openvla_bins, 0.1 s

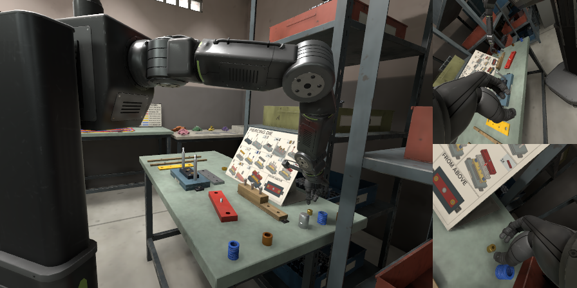R 335 197 733, -4 98 18, 70 -10 71, 28, tips 13 19 105, 20 60 106, 6 60 106, -8 34 56, -18 33 50. L -463 -131 982, -2 98 20, -93 -9 36, 28, tips 13 -19 104, 21 -59 106, 5 -60 106, -8 -34 56, -18 -33 50. Base. Camera 372, 4 -98 -18

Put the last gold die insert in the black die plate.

128 129 128 128 128 128 89 128 128 128 128 128 128 128 128 128 128 128 128 128 128 128 128 128 128 128 128 128 90 128 128 128 128 128 128 128 128 128 128 128 128 128 128 128 128 128 128
